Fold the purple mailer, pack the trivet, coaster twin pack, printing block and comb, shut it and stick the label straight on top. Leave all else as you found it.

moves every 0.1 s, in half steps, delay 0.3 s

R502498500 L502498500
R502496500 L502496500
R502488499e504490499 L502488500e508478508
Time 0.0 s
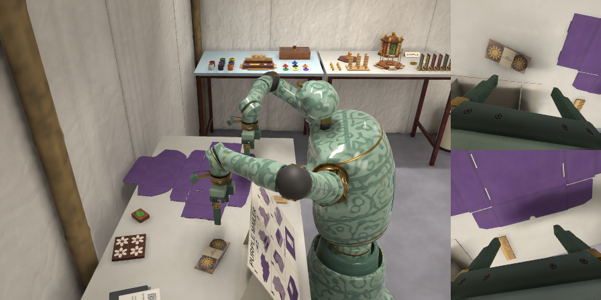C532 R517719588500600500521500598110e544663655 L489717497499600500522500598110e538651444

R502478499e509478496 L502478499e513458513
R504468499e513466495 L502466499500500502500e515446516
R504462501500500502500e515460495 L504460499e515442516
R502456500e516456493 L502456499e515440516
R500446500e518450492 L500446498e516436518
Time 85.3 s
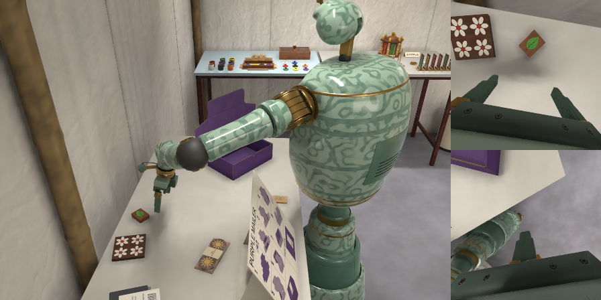C532 R590710634500600500536500593000e660648650 L428731524481598501513502599110e473643468

L436518411500480502500
L438518414500478502500
L442516421501480502500
L463510448501488502500
L488502483500496502500
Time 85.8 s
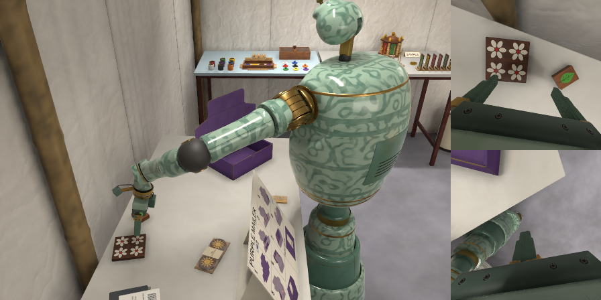C532 R589710634500600500536500593000e660648650 L412736500480598499495500600110e473644467

hold
hold
L500500500
R500500498
hold
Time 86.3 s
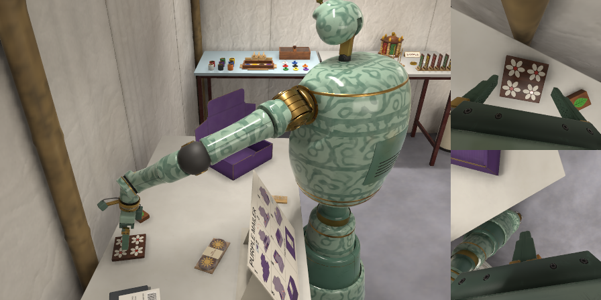C532 R590710634500600500536500593000e660648650 L406738491479598498488500599110e473645468

hold
L502498500
R502498499 L504498501
hold
hold
L500500500
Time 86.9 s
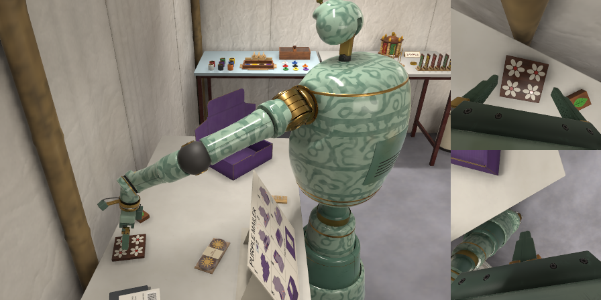C532 R590710634500600500536500593000e660648650 L406738492479598498488500599110e473645468

hold
L501512496506498499500
L505536489514498501500
L506550485516498502500
L503548488512498503500
L500534498
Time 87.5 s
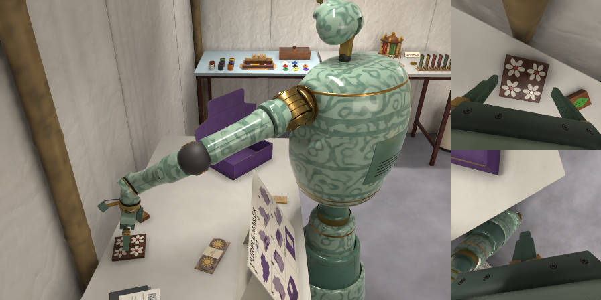C532 R590710634500600500536500593000e660648650 L407743490479598504487493599110e474647468

L499516506
L499502512
L499498512
L499500512496500499500e495498513
L499502512494500499500
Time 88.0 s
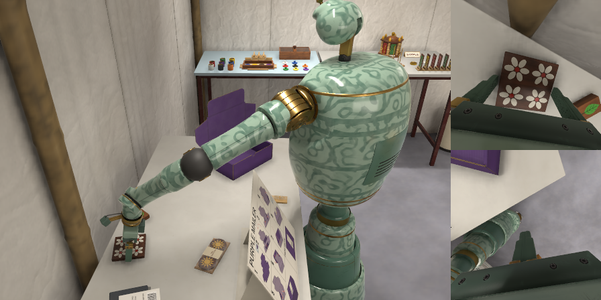C532 R590710634500600500536500593000e660648650 L406749491478597507486490598110e474652470

L497504514492500500500
L499508512488500499500
L500510510490500498500
L500518508492500498500
hold
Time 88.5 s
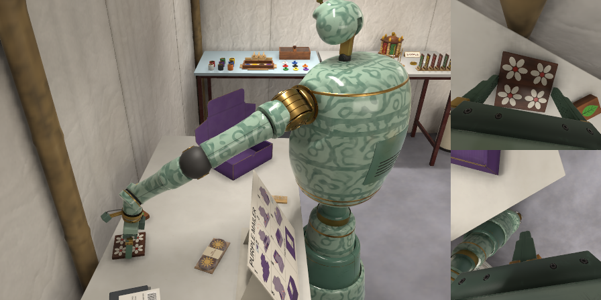C532 R590710634500600500536500593000e660648650 L406749493478598501486496599110e473653474

L500512502
L500508500498502500500
hold
R500500500 L500502498500500500500
L500500498
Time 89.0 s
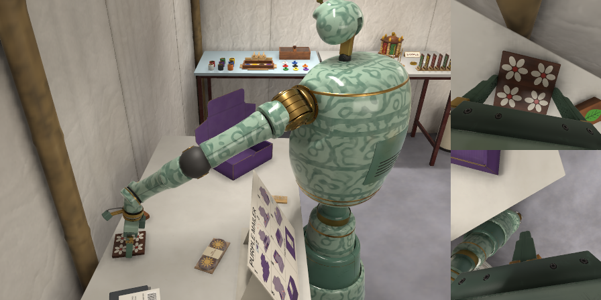C532 R590710634500600500536500593000e660648650 L406751495479598497486500599110e473655477

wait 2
L500498498500500500494
hold
L500496500500500500494
L500480500
L500458500
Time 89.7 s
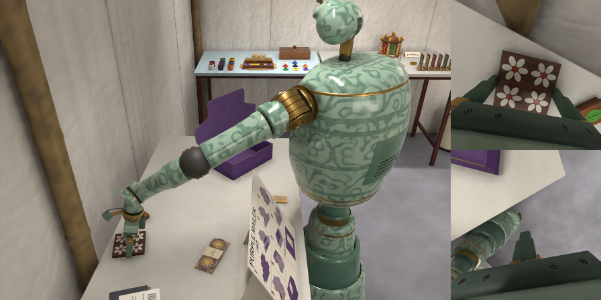C532 R590710634500600500536500593000e660648650 L406751494479598497486500599109e473655477

L502438499
L502432499
L502452500
hold
hold
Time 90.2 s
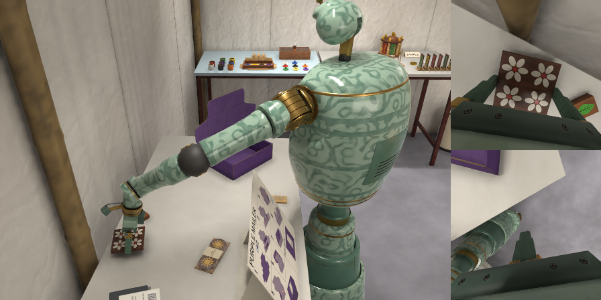C532 R590710634500600500536500593000e660648650 L406740494479598497486500599109e473647470

hold
R474502506493526494500 L529492533502520500500
R446506512486554489500 L560486567502542500500
R431506515483566486500 L573484583502552500500
R431506513483566486500 L573486585504552499500
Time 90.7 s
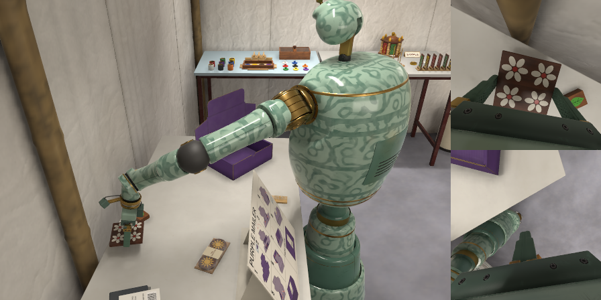C532 R589710634500600500537500593000e657649651 L406738495479598498487500599109e473644468

R431506513480566487500 L575484583504554499500
R431506515478568489500 L577484584504556499500
R431508515478568491500 L575484583502558500500
R428508516477568493500 L575484583502560500500
R429508514475568494500 L574482581500562500500
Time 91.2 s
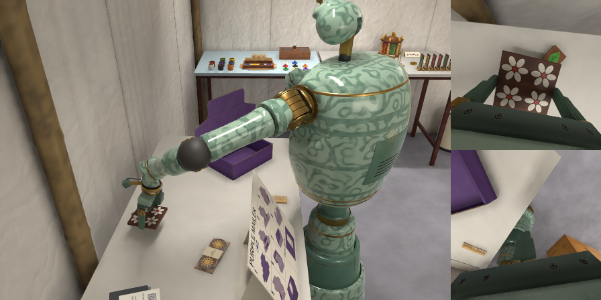C532 R571712638508598480584505555000e637650654 L425734517480598509534498594109e474640465

R429506514474570498500 L574482581500564500500
R431506513473570500500 L575482583498568500500e489514530
R433508513475568502500 L576482581498568500500e487518538
R431508515476568505500 L573480583498568500500e486520542
R431508515478568507500 L574482581498566500500
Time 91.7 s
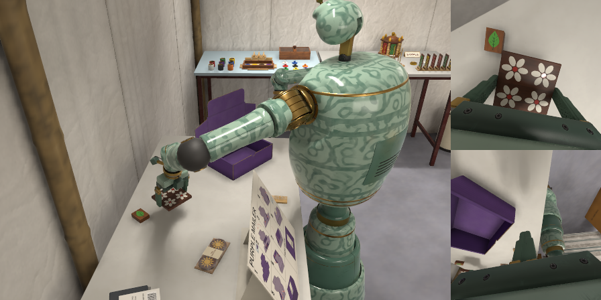C532 R552714642494590457600504494000e625652652 L444730539488597519579498561109e472643469

R429508514479570510500 L573482583498564500500
R433508513483566510500 L573482583498562501500
R459506509490542508500 L572484580498560501500
R485502503 L573484583498558501500
L569486584498552500500
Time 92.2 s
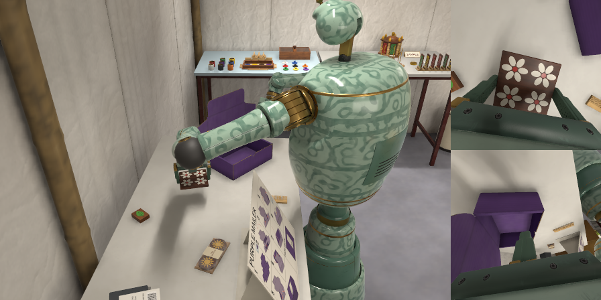C532 R534716645461579453577500436000e623658650 L463725561500598520600499504109e469650483

R502498500501500502500 L566488585500548500500
L566490587500542500500
L564494589500536500500
L561496590502530500500
L560498594502526500500
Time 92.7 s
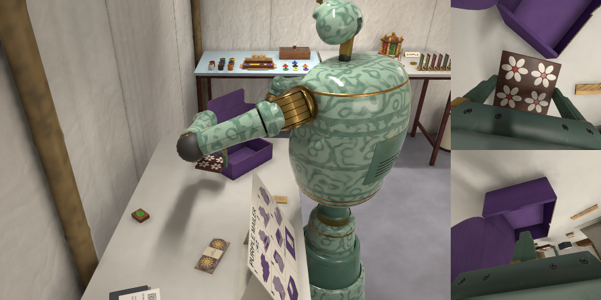C532 R530717646453577456568500427000e623659649 L483722586509598515588499453109e469657506

L558500594502522500500
L556502595504520499500
L552504594504518499500
L549510589504514499500
L535536563504510501500
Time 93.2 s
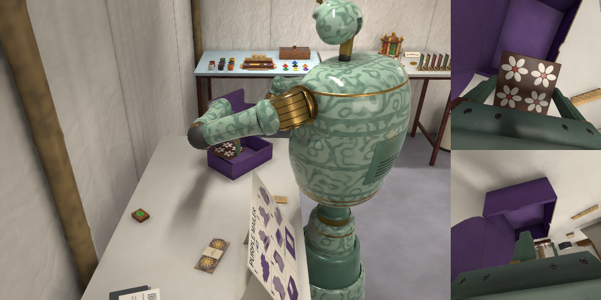C532 R530717646453577456568500427000e624659649 L498722611514598513574499433109e477660533

L519566535504504501500
L506586512
L500588502
L497580497502500500500
R497504495 L499566498
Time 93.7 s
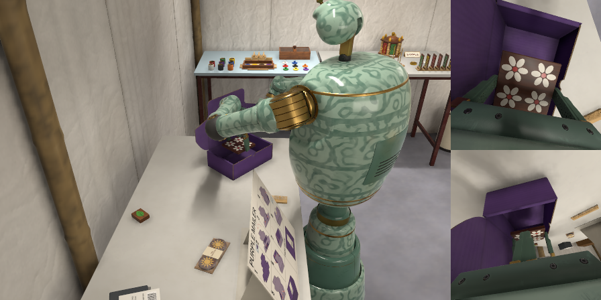C532 R530717646453577456568500427000e624659649 L506734625515598514568499427109e490666547

R477528476 L497546497
R453556454 L497528497
R441570443 L499514498
R443568446 L499504498502500499510
R450564451 L500498498511500488500
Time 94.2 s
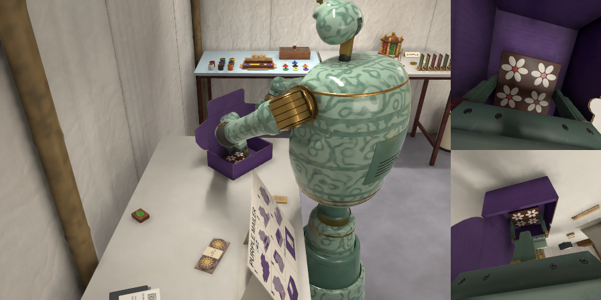C532 R525723641453576456568500427000e618663647 L506750625515598514568500427109e497672549

R456560459 L500496498517500479500
R459558464 L499496498514500485500
R466554468 L500498500
R477542476
R485532484
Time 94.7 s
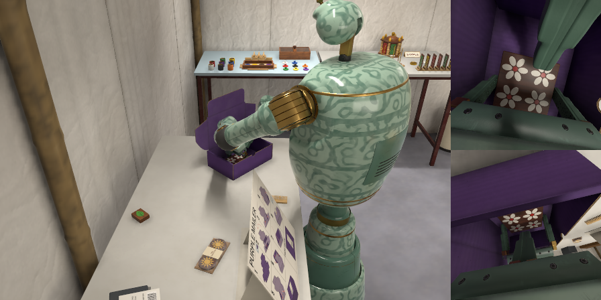C532 R514738630453576455569500427000e603672635 L506750625524594522568500427110e495675544

R488522491
R491518494
R497510497
R500508498
hold
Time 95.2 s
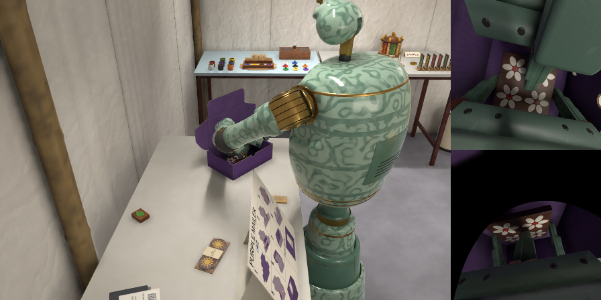C532 R508748625453576456569500427000e595674627 L506750625525594523568500427110e495675544

hold
L500492498e490492498
L499484496e485490492
L497476495e484490490
L496470493
L492462492
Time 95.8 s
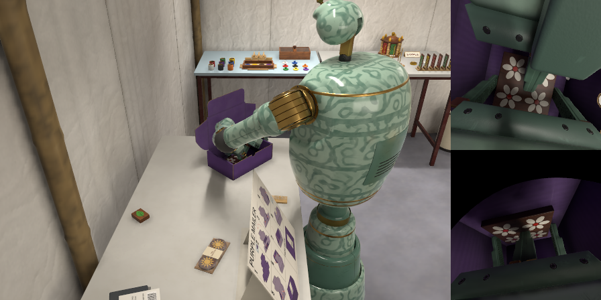C532 R508748625453576455569500427000e595674627 L505749625525594523568500427110e494674543

R504504501 L488452489
R512490509 L493430494
R523470518 L497410495500498500494
R530450523 L494412472496496501500
R533442526 L484428443494494501494
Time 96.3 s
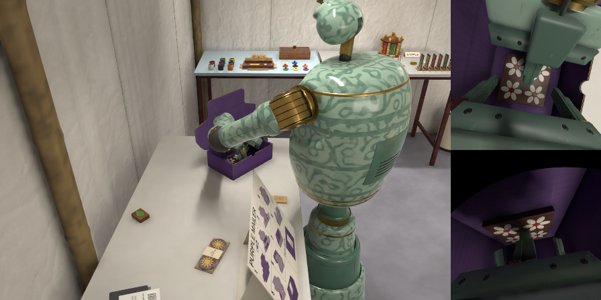C532 R508748625453576456568500427000e596674628 L503740623525594523568500427110e487670539

R539432534 L472452418491492502500
R548422542 L467470404491492504494
R556420544500496500500 L468480398489492504500
R559426538502488499500 L471488395489490504494
R564444523509468496500 L474498391491490504500
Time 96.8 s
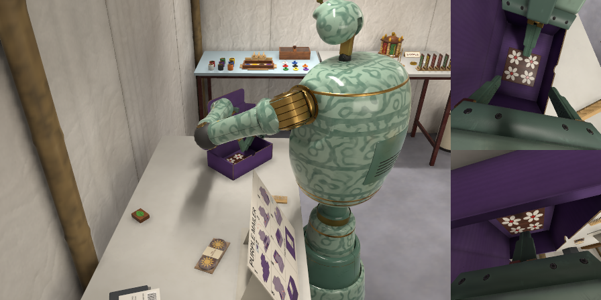C532 R516733633453577457568500427000e611668641 L499721610521595521572499431092e475661525

R570466506514446493500 L478506390491490504494
R575480497518434492500 L480512391491492504500
R577484495522430493500 L483516389491492504496
R580488492524430493500 L486518390491492502500
R580488492526430496500 L486518390493492503500
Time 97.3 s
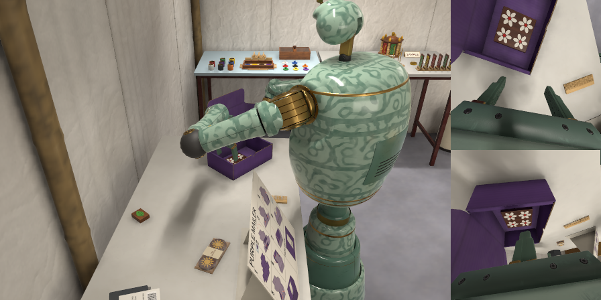C532 R533719640468582452585503448000e619659649 L492720583515598516578498437080e469656501

R578486491527430498500 L486518392494494501500
R579486494527430500500 L486518394494496501500
R579488494526430502500 L486518392
R579488494524430503500 L488518393498498501500
R578488491523430507500 L486518392498496500500
